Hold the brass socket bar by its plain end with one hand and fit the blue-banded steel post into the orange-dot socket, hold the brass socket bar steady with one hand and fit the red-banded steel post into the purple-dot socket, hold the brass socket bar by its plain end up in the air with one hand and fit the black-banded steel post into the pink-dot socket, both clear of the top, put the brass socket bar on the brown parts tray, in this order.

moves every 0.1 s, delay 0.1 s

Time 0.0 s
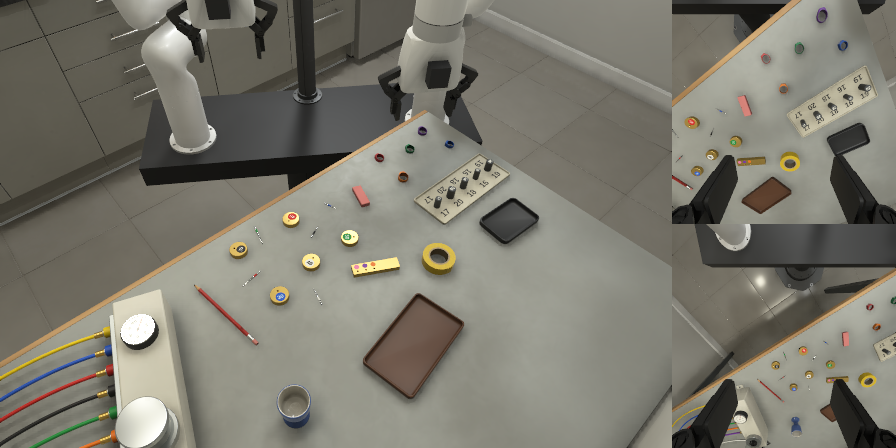C551 R453609432500600500599500512089e382576504 L537635426500600500599500512089e596582514

hold
R502502498500502500500
R505506495500504500500
R512513489500508500500
R519519482500513500500
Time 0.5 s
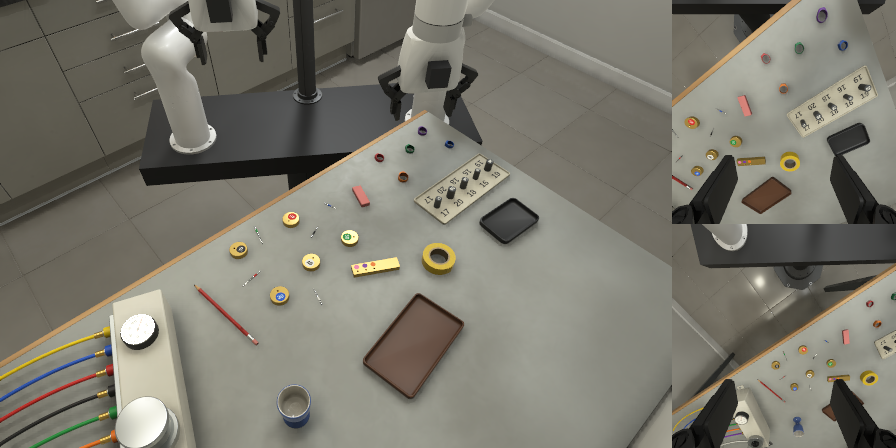C551 R455612430500600500600500506089e384576503 L537634426500600500599500512089e596582514

R526526475500518500500
R532531470500522500500
R535535467500525500500
R537537466499526499477
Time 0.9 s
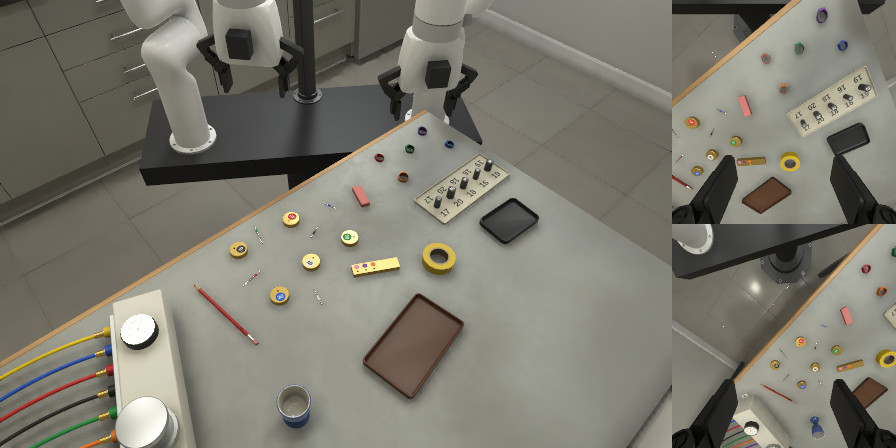C551 R465622421499600501598501482089e393574499 L537634426500600500599500512089e596582514

R536536466499526499500
R536536465499526499460
R537536465499525499467
R537536465499525499472
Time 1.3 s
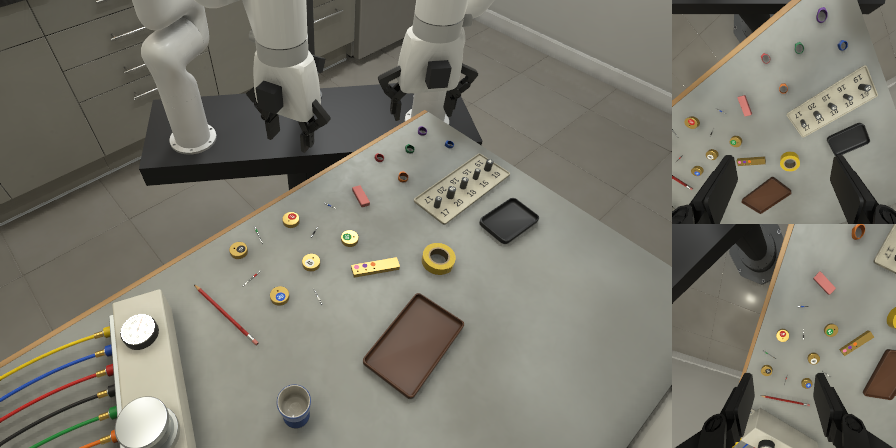C551 R480636407499600501586501449051e410575491 L537635426500600500599500512089e596582514

R537536465499526499500
R536537465500526499500
R537536466499525499500
R537536466499525499500
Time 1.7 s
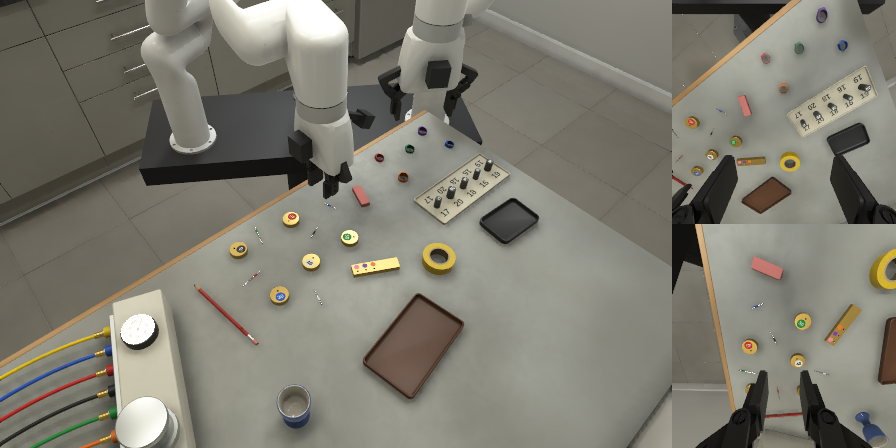C551 R494650393500600500563501422033e428583480 L537634426500600500599500512089e596582514

R536536467499525499500
R535534468500524499500
R530534472500521499500
R524532479500516499500
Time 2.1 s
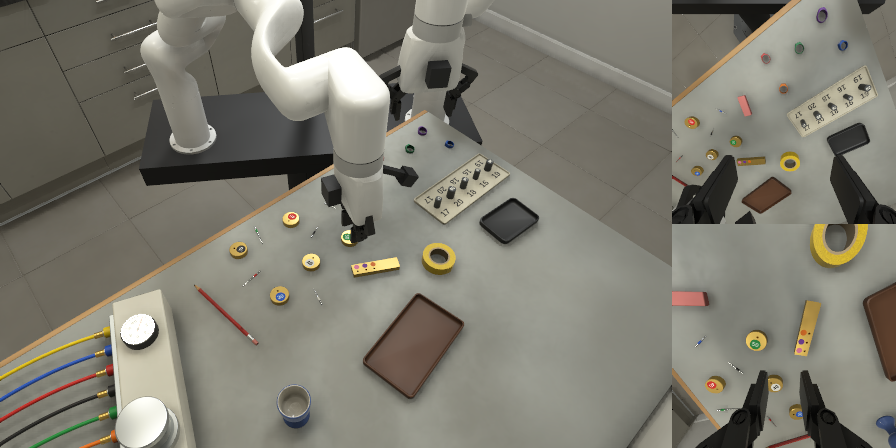C551 R508664380500600501533501406033e442598467 L537635426500600500599500512089e596582514

R515526486499510499500e514527487
R509522492499505499500
R505518497499502500500
R502514499
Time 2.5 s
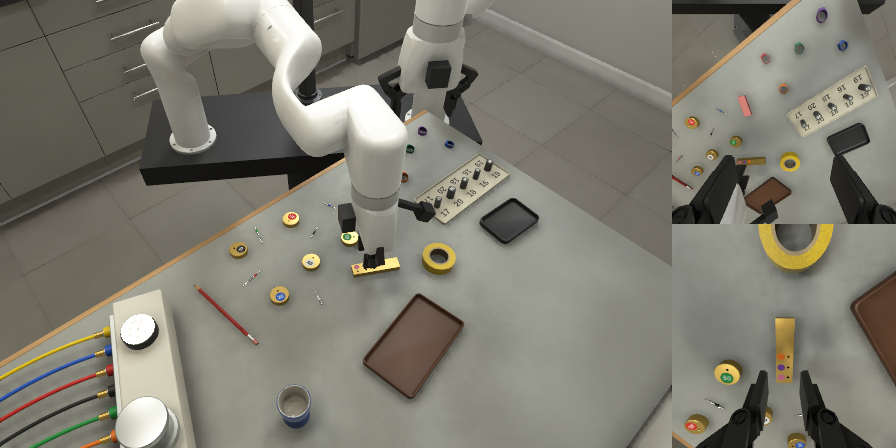C551 R513675375500600500521500402033e449610461 L537635426500600500599500512089e596582514

R500509500
R500505500
hold
hold
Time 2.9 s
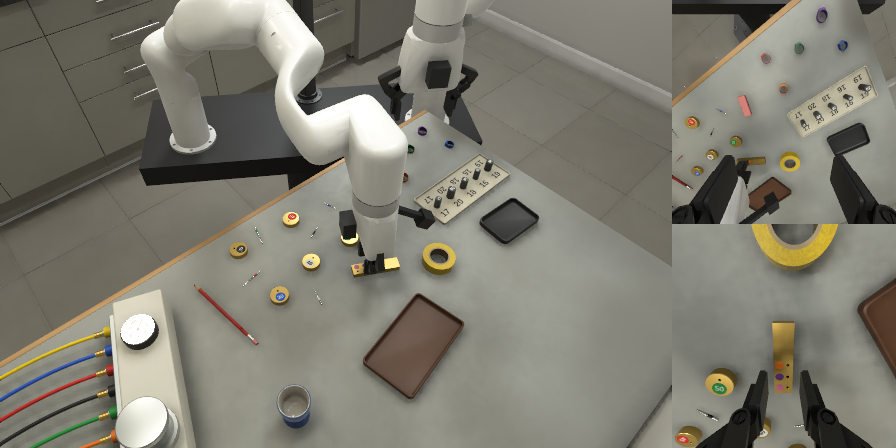C551 R513678375500600500520500402033e449611461 L537635426500600500599500512089e596582514

hold
R500503501
R500506501
R500510501
R500512500
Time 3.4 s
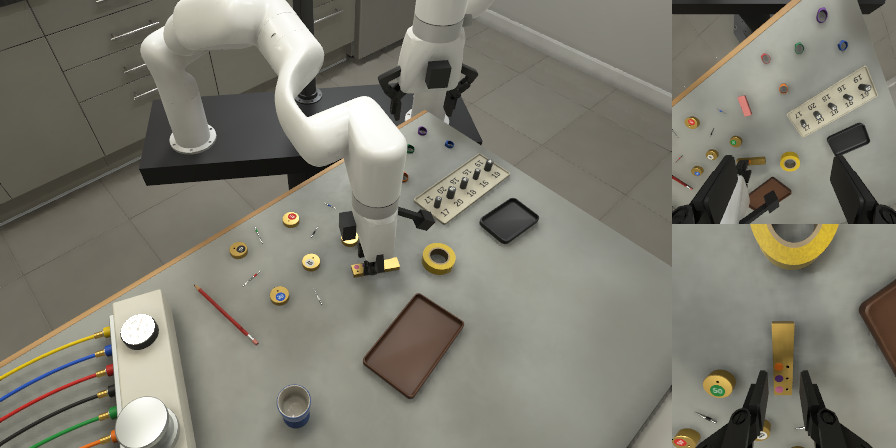C551 R513680375500600500520500402033e449611461 L537635426500600500599500512089e596582514

R500511500
R500507500
R500503500
hold
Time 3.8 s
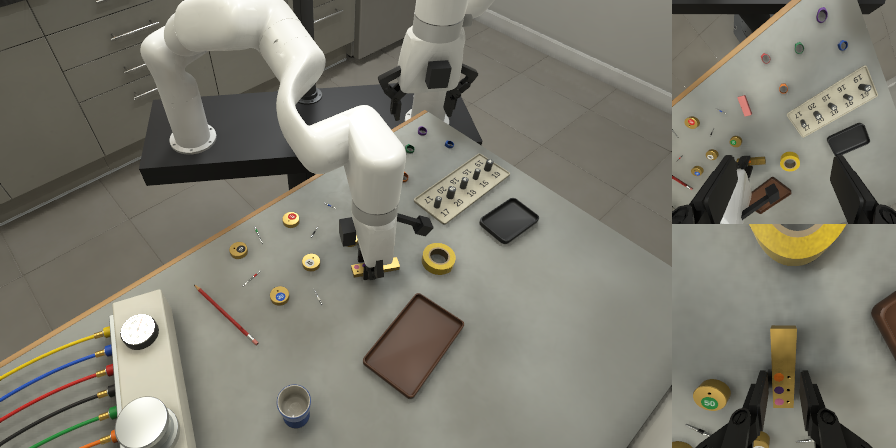C551 R513683375500600500520500402033e450611461 L537635426500600500599500512089e596582514

hold
R500500500500500499467
hold
hold
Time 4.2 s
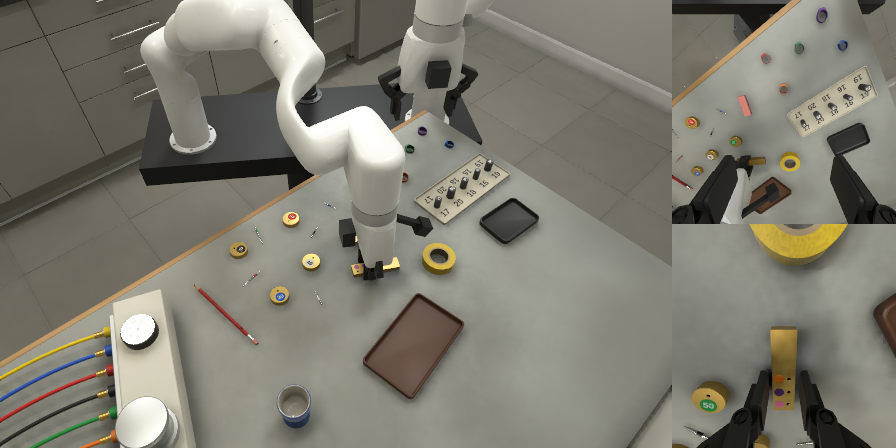C551 R513684375500600500520500402026e450611461 L537635426500600500599500512089e596582514

hold
hold
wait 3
R500496500 L501500500500496502500
R500492500 L502501499501491504494
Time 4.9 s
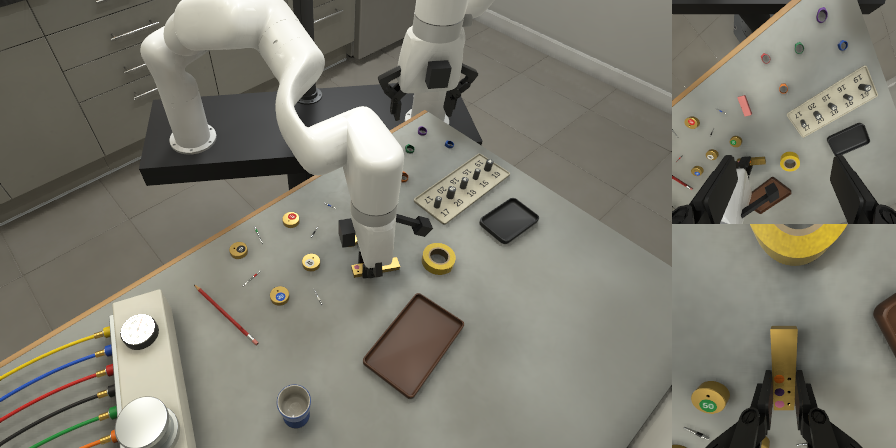C551 R513684375501600500520500402021e450611461 L537635426500600500599500512089e596582514

R500484500 L504502498502483508500
R499478501500501500500 L504503498504476512490
R497472506499502499500 L506503498507468516500
R496470513497503498500 L507504497509464518493
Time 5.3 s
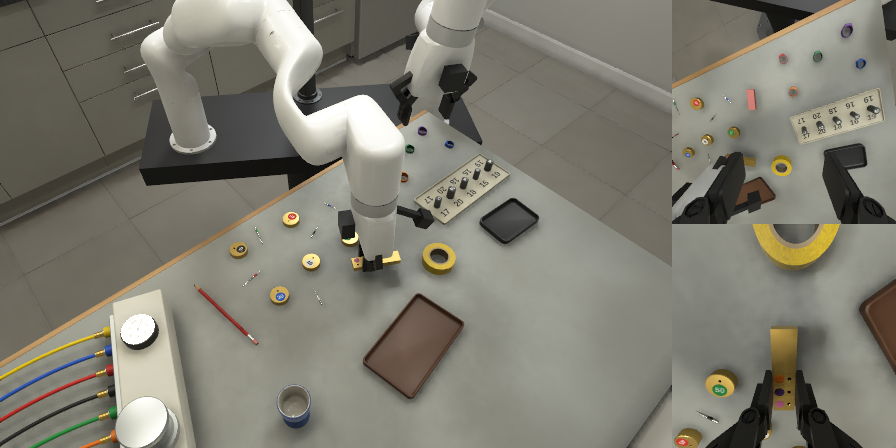C551 R513677376501600500520499402021e449610461 L539635425487599502592511538076e598582516

R492468525495504496500 L507504497512462518500e512506510
R491469536492506495500 L508504497515462518493
R490472545491508494500 L507504497518463518500
R494472551490509492500 L508503497520463518493
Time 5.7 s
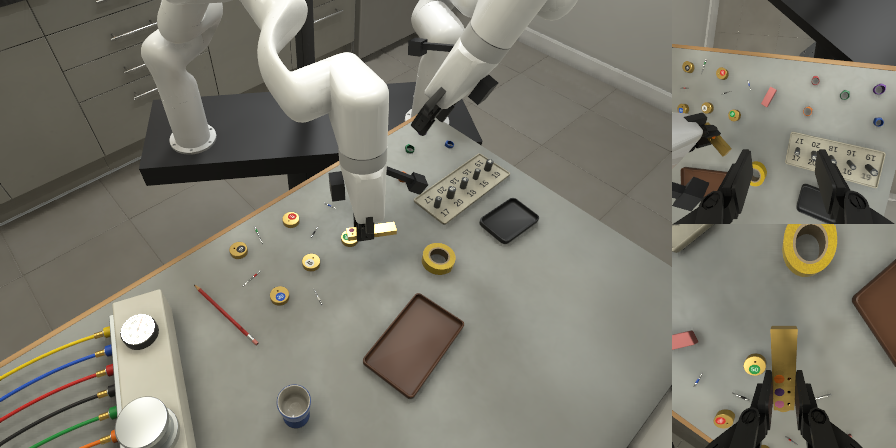C551 R510665386506599491512490401021e443595473 L541637424461592506556518581063e602584520

R501473553489510491500 L508503497523465517500
R508473553490510491500 L508504497525467517493
R516474550490508491500 L508504496527469517500
R519475545491508492500 L508503496529470517494
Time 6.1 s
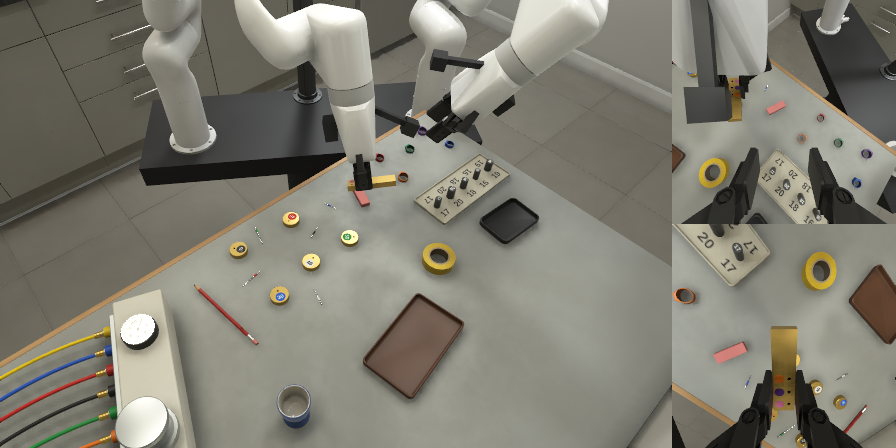C551 R511654407516596475497475403021e425579490 L544638423437577510509495599050e602585522

R518480537493506493500 L508503497531472516500e503502493
R516484528495505494500 L508503497533475515493e504503490
R509492515 L508503496535477515500
R506494508499501498500 L507502496536480515492
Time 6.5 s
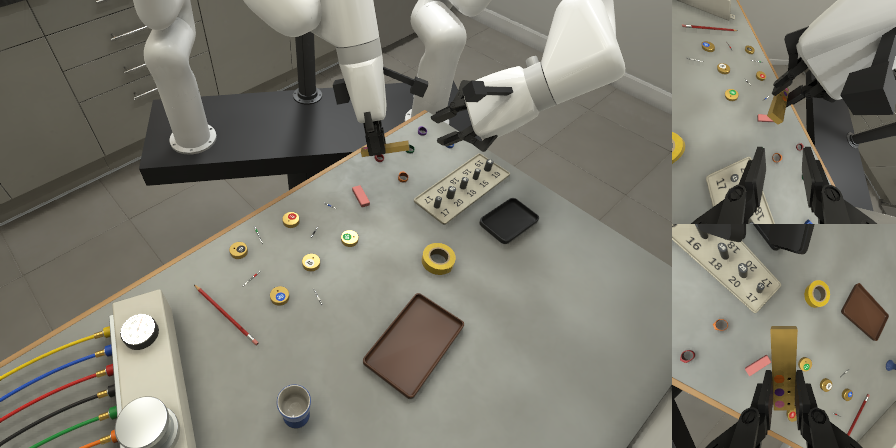C551 R518647420522591465486467407021e414576495 L548639421419557512478451585038e603585519

L505503497535483514500
L503504497532486513500
L495505499525490510500
R500500500 L489506500517494507500
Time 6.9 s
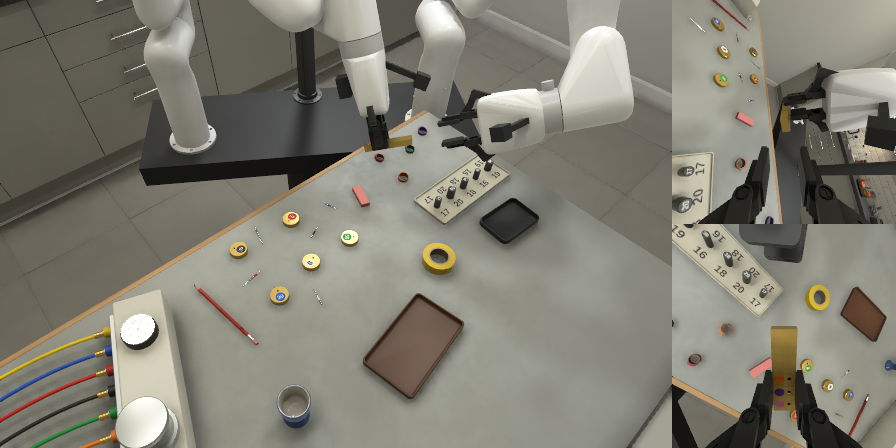C551 R519646422523591464486467407021e414575495 L549641420407535514475415547030e605587514

L483505501509497503500
L483505501504499501500
L486503501
L490503501
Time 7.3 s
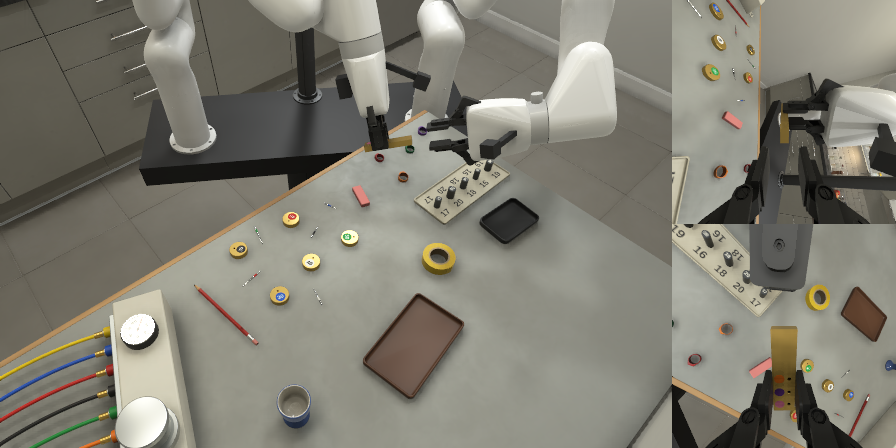C551 R519647422523591464486467407021e414575495 L543643420405529514478409535030e606588512

L496502500
hold
hold
hold
L496500500
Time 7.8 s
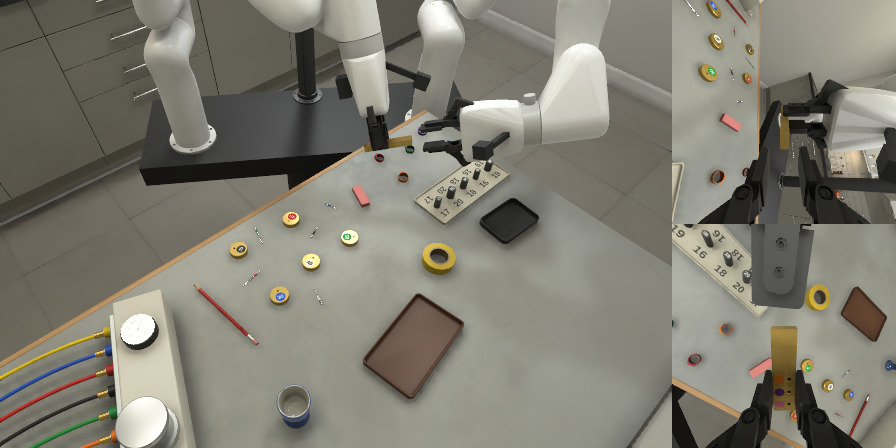C551 R519647422523591464486467407021e414575495 L541643420405529514478409535030e606588511

L492501500
L485503501
L483504501500499501500
L481505502
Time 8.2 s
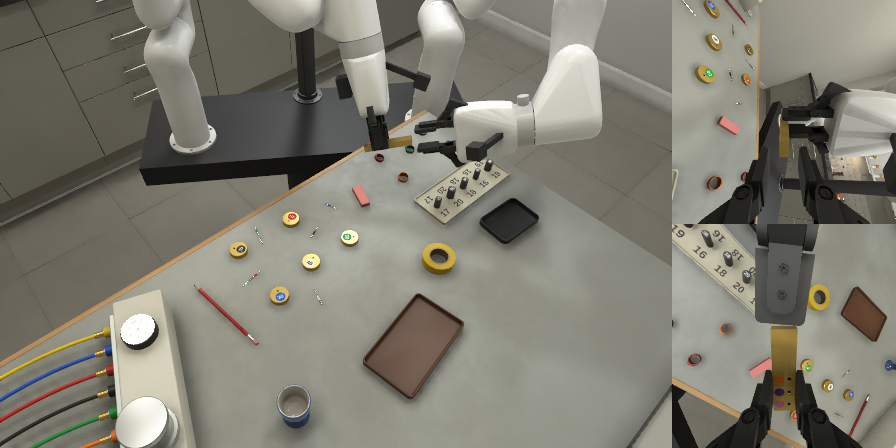C551 R519647422523591464486467407021e414575495 L538644420405529514478409535030e605588511

L483505501
L487504500
L491502500
L496501500
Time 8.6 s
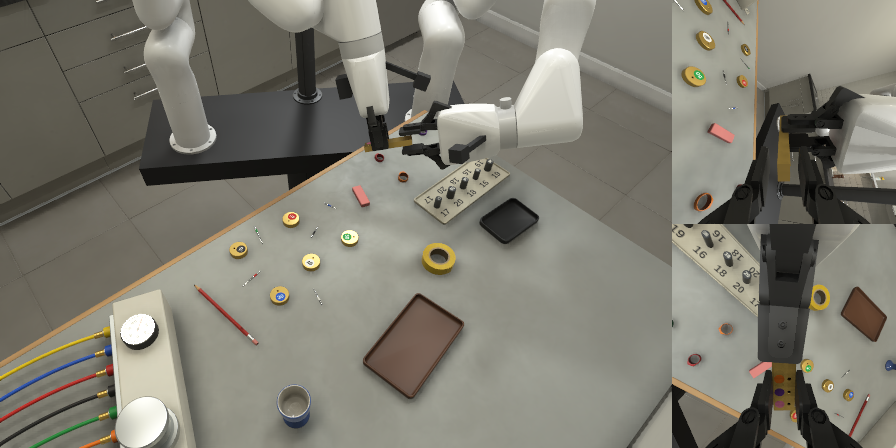C551 R519647422523591464486467407021e414575495 L531646420405528513478409535030e605587510

hold
hold
hold
L500500500500500500470
hold
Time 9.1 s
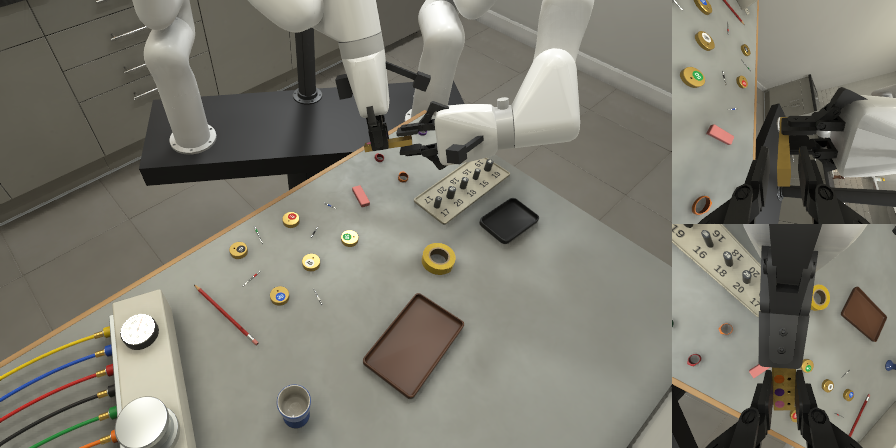C551 R519647422523591464486467407021e414575495 L531646421405528513478409535030e604587510

hold
hold
hold
hold
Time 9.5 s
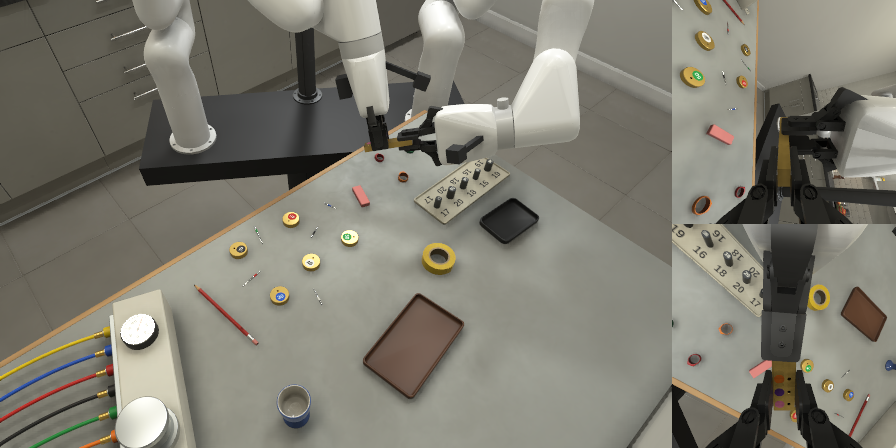C551 R519647422523591464486467407021e414575495 L531646421405528513478409535011e604587510

hold
hold
R500500500500500500511
hold
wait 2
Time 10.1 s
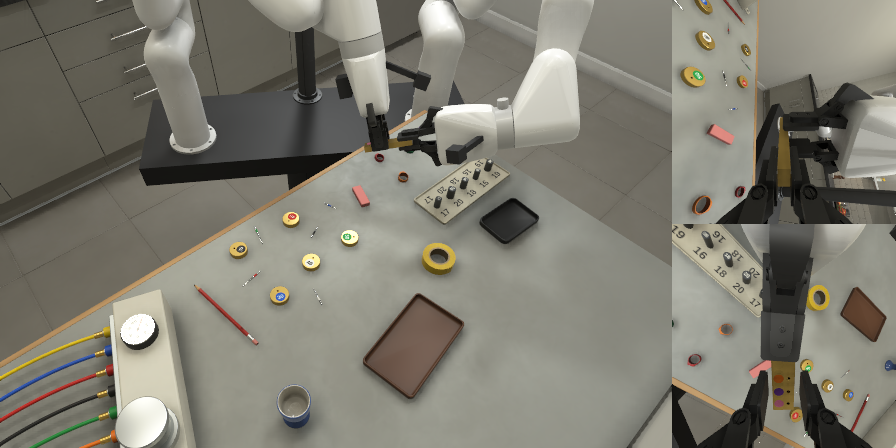C551 R519646422523591464486467407033e414575495 L531646421405528513478409535011e604587510

R499499501
R498495502
R496491504500500499500
R493489507500501498500
R485495510501503496500
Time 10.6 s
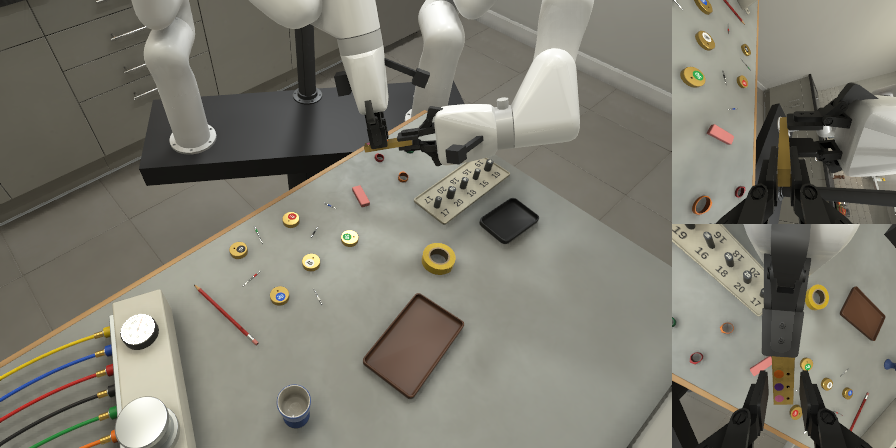C551 R518645422523590464486467407033e412575495 L531646421405528513478409535011e604587510

R477504512502505492500
R469519509504508487488e456499496 L500500500499501500500
R466533504505510483500e456502496 L500500500496501500500e498499500
R467544496507512480477 L500500500491502501500
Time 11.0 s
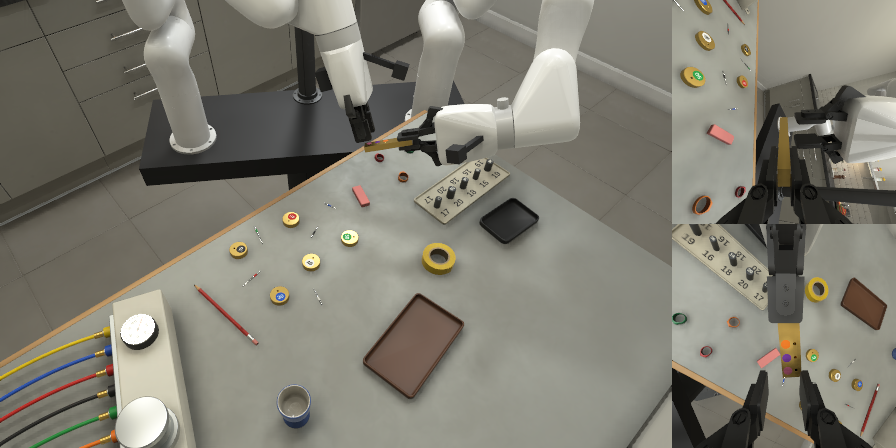C551 R510646426530588465476471407033e399574495 L531646421405529513478409536011e604587510

R471548486509512478500 L500500500485503501500
R479544478509511479500 L500500500480505502500
R486538475507508483500 L501500499477506502500
R491533478504506488500 L500500500474507502500
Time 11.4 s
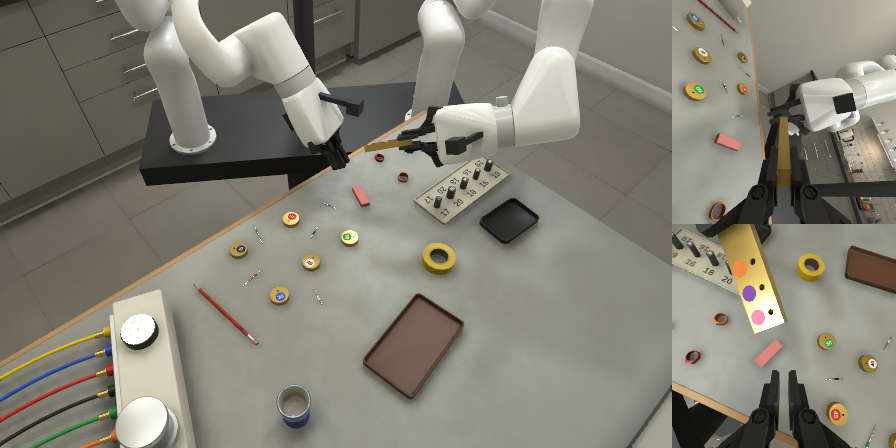C551 R499663422549581468456491411009e392575492 L531646420405530512481417553011e606588511

R493528482501505493500 L500500499472507502500
R496525490500503497500 L500500500471507502500
R500518496 L500500500472507501500
R500513497 L500500499471507501500
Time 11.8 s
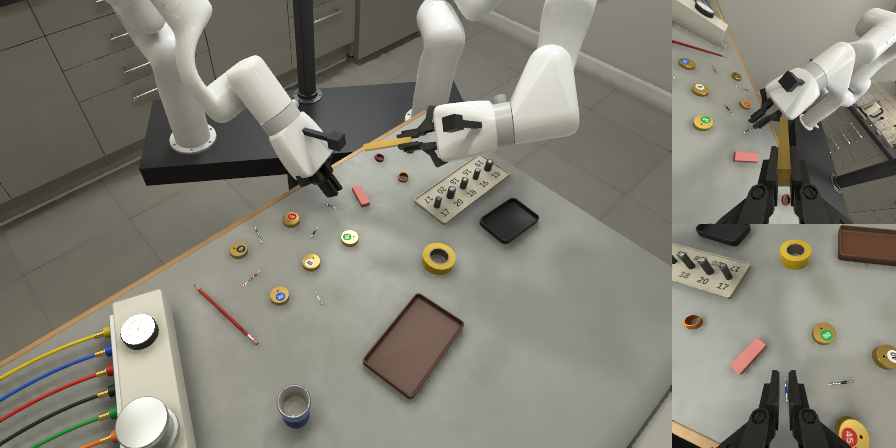C551 R496675416556577468450501413009e397576483 L531646420406531510489443581011e611591513

R500507499 L500500500471508501500e510509504
R500503499 L500501500473508501500
L500500500476507501500
L500500499481505501500
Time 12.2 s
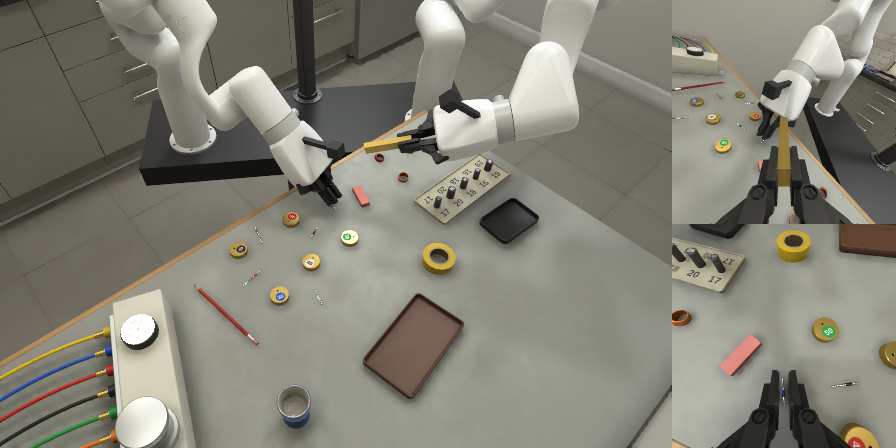C551 R496679416556576468450500414009e400577480 L531647420406534507500479598011e615595515

L501499500487503501500
L500500500492502500500
L500500500496501500500
hold
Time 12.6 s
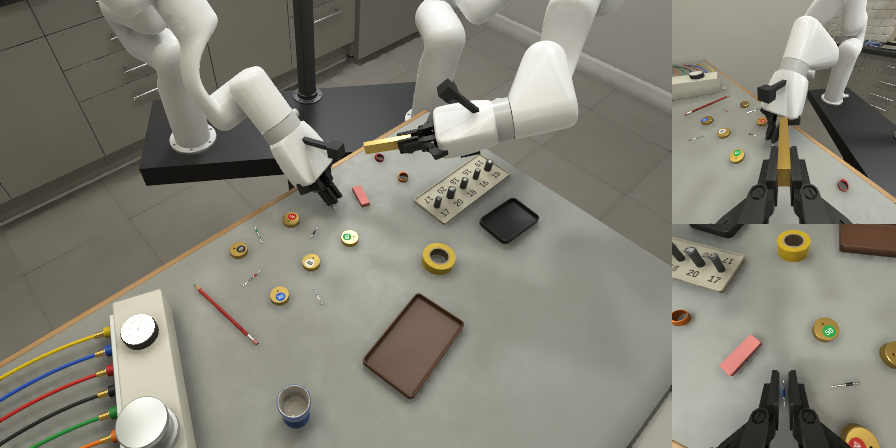C551 R496679415556576468450500414009e400577480 L531647420406534505505500600011e618597516

hold
hold
R500502500500499500500
R500505500500497500500
R500507500500496500500
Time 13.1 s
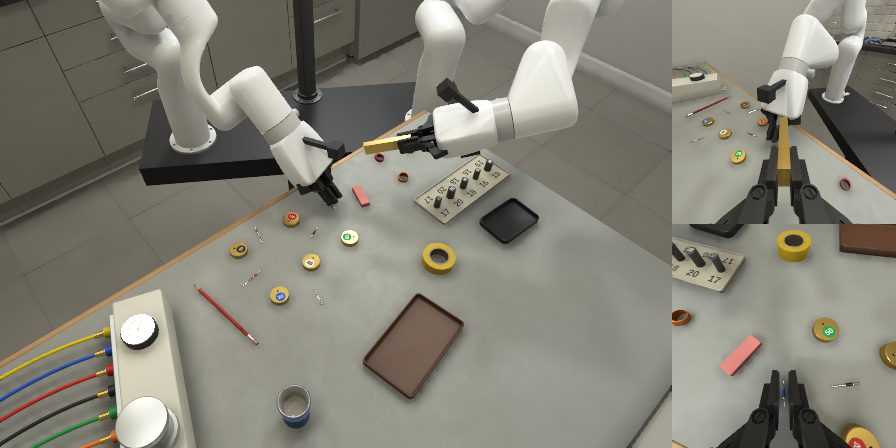C551 R496679416556576468450500413009e400577480 L531647420406534505506500600011e618597516

R500509500500496500500
R500508501
R499507500
R500504500
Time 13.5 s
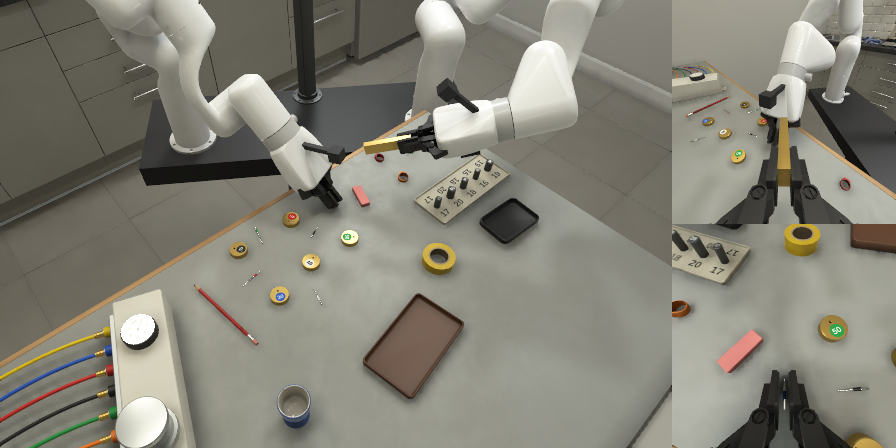C551 R496682416557576471454500411009e399579475 L531647420406534505506500600011e618597516

R500503500
hold
R500504501500500500495
hold
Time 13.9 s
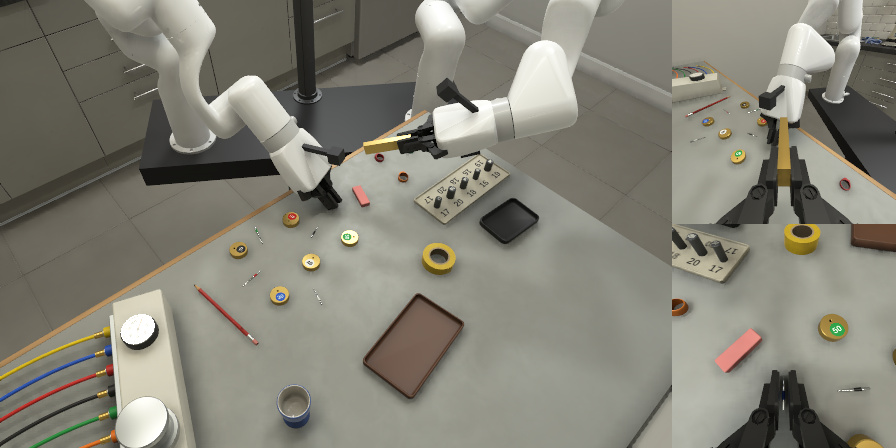C551 R496683415558576470454500411009e399579475 L531647420406534505506500600011e618597516

hold
hold
hold
hold
R499505498505500510500
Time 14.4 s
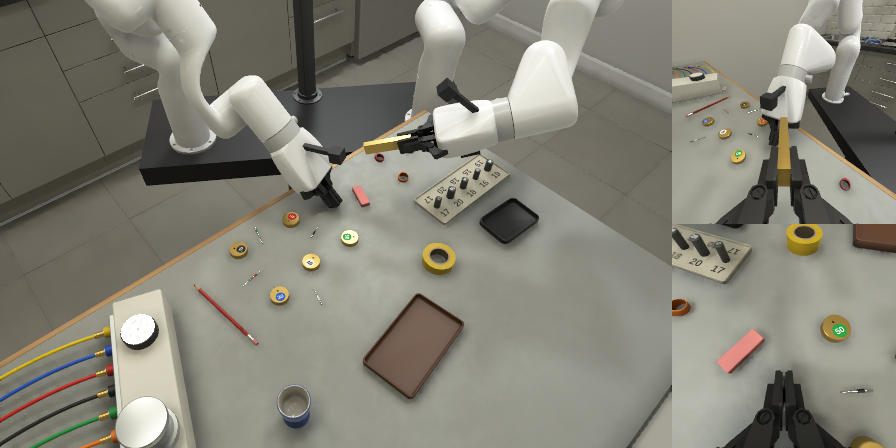C551 R496683416558576471455500411002e399579475 L531647420406534505506500600011e618597516

R501506497510500519500
R502505498512500523500
R500505499511501520500e513501500 L501500499
R498502500506501514500e503502494
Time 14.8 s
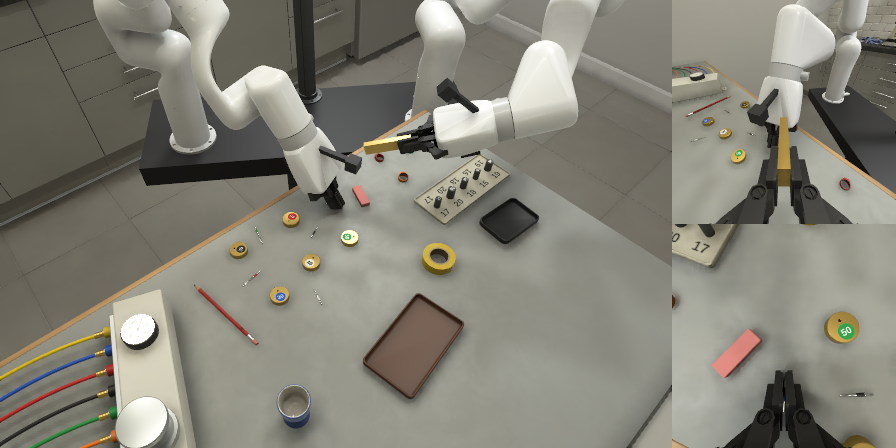C551 R498683415539590481455501411002e406577481 L531647420406534505506500600011e618597516

R497497500e498501498
R498488501501498502500e496498507
R502477501500495500500e498495515
R505467505500488501500
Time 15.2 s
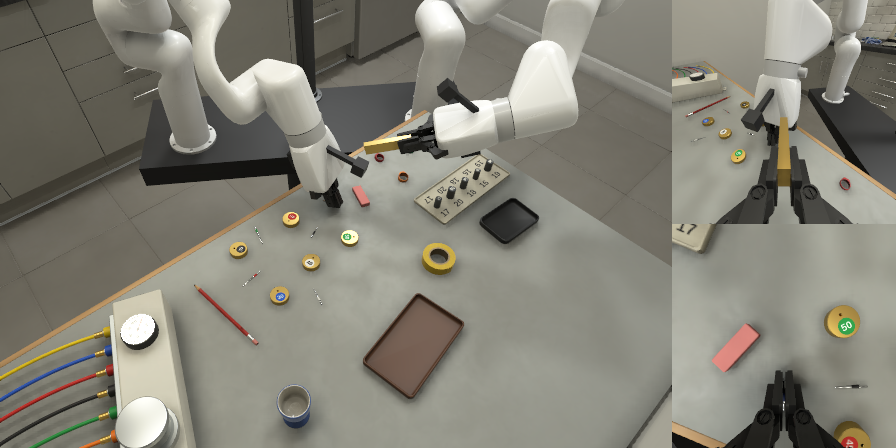C551 R497680415531594485456500410002e406577480 L531647420406534505506500600011e618597516

R506462510500480503500
R508457515500470504500
R512455520500462503500e517498531
R514457522501457502500
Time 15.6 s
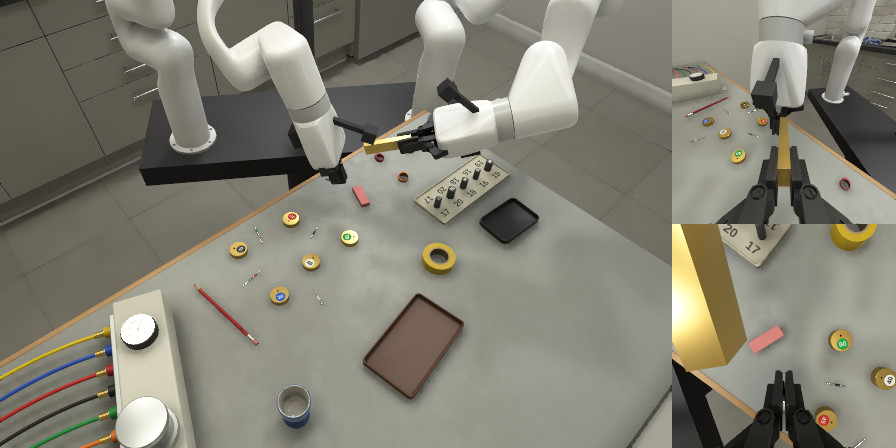C551 R500665419531595493485498401002e409575493 L531647420406534505506500600011e618597516

R512459518501455500500
R512465515501455498500
R512470513501455496500e477508449
R513476510501456494500e481514443
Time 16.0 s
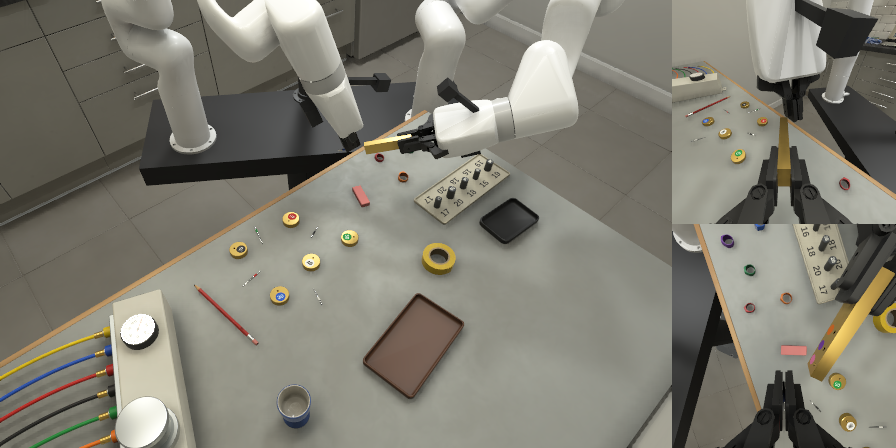C551 R506650427530595513545497411002e408575490 L531647420406534505505500600011e618597516

R515480509501456492500e489520442
R518484507502457490500e497525443
R519487505502458488500e505528447
R519492504502462488500e511529455
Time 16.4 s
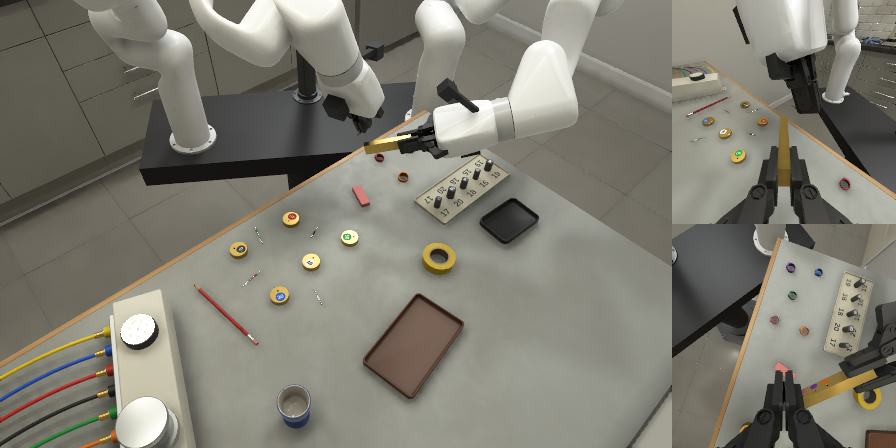C551 R512642430528591531587489452002e402582468 L531647420406534505505500600011e618597516

R519496503502467488500e514528463
R516502500501476490500
R511507497501484493500
R507507497501492496500
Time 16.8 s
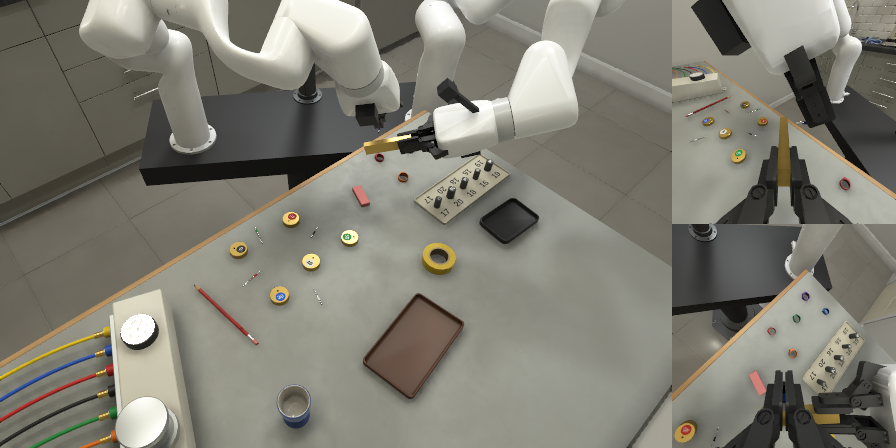C551 R518641431526586544597476490002e407593453 L531647420406534505506500600011e618597516

R505508497
R502505498
hold
R500501499499500500500
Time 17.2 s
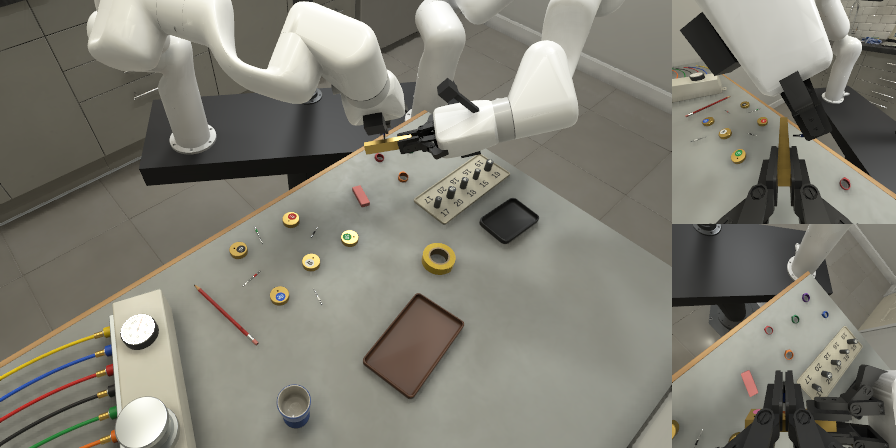C551 R520644430526585546596474494002e409596449 L531647420406534505506500600011e618597516

hold
hold
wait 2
R501499501
R502499501499499500500
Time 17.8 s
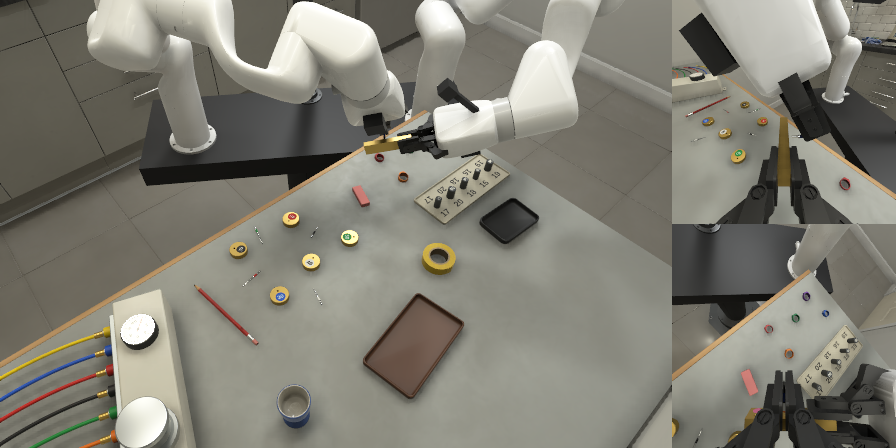C551 R520644429526585545596474495002e409596449 L531647420406534505506500600011e618597516

R502499500
hold
R500500497
R500500497
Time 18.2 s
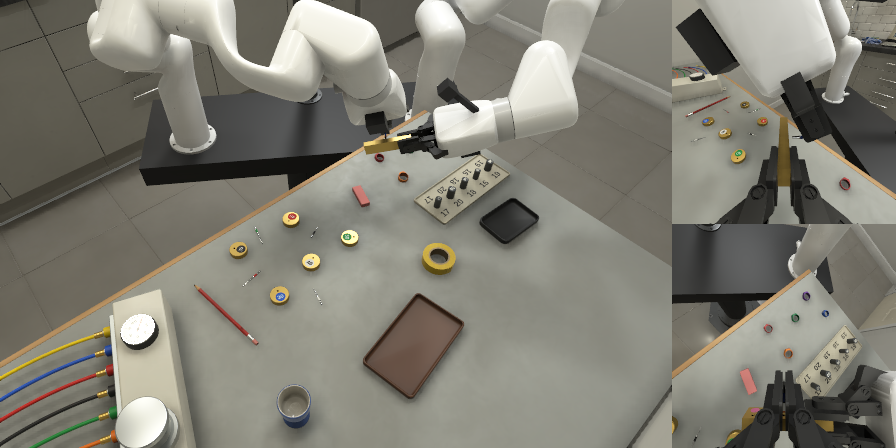C551 R521644429525586545596474496002e410596449 L531647420406534505506500600011e618597516

R500500497
R499500496
R499499496
R499499495501499501500
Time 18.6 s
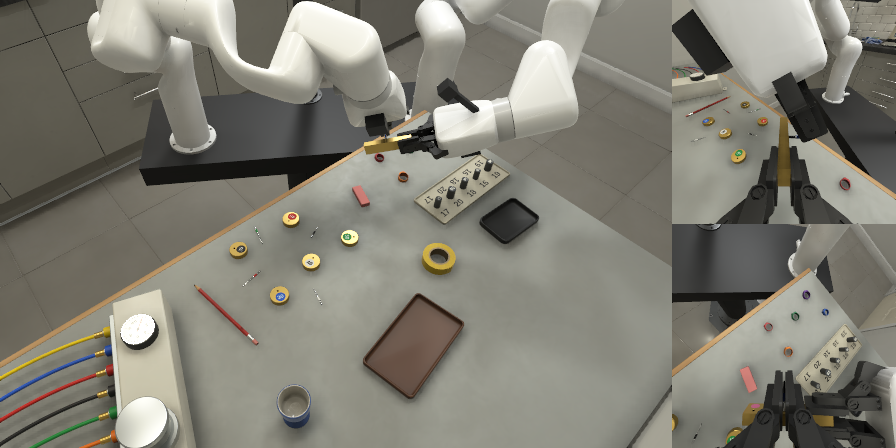C551 R521644428525586545596474496002e410597449 L531647420406534505505500600011e618597516

R500499495
R500499495501500500500
hold
R500500497498502500500
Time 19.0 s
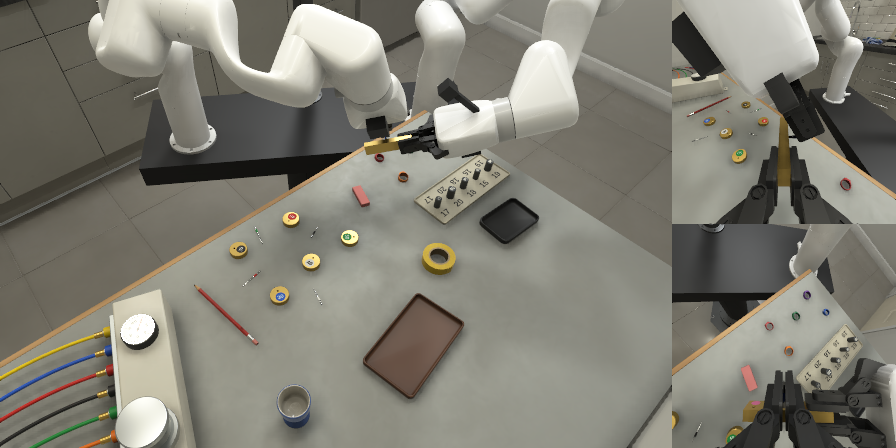C551 R521643427524585547597474496002e412598448 L531647420406534505505500600011e618597516

R500500497496501500500
R499500498496500500500
R499500497
R499500497500499500500
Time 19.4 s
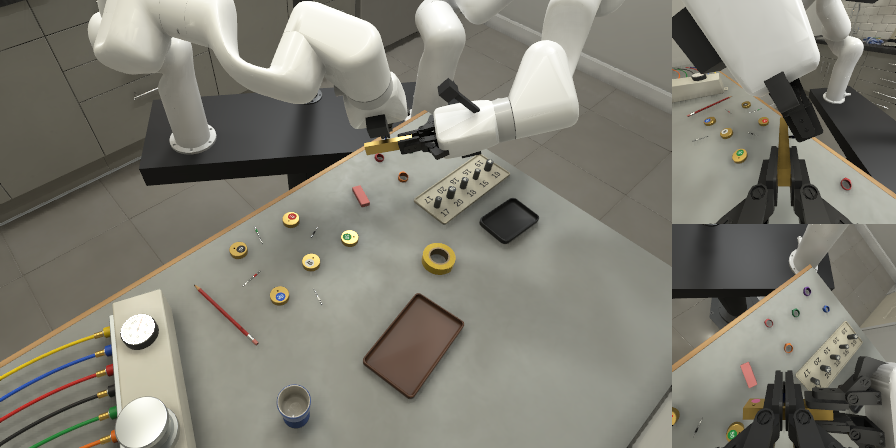C551 R521643427525587544597474497002e411597449 L531647420406534504505500600011e618597516

R499500496502499500500
R499499497503500500500
R499499497501501500500
R500500497499502500500
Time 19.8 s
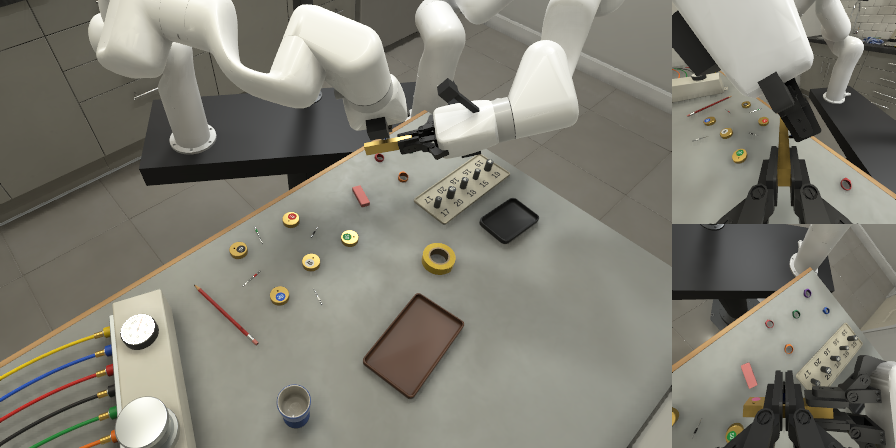C551 R521643426524585546597474497002e412599448 L531647420406534504505500600011e618597516

R500500497498502500500
R499500497498501500500
hold
R499500496
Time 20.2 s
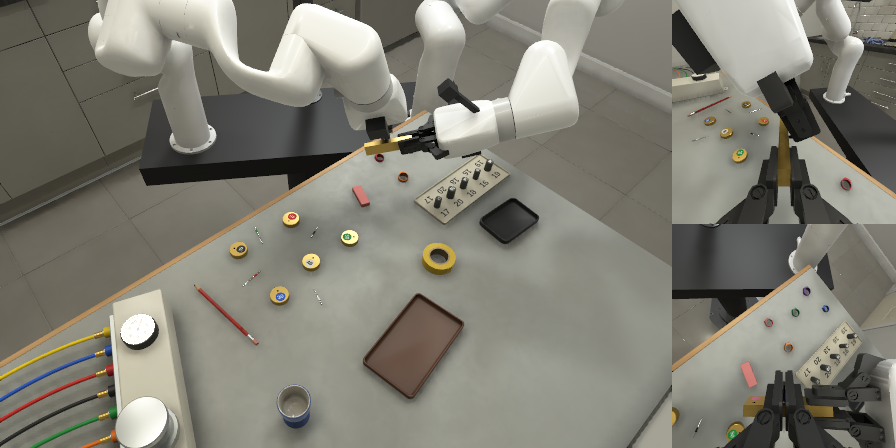C551 R521643426525586544597474496002e412598448 L531647420406534504505500600011e618597516

R499500496500500500500
hold
hold
R499500499
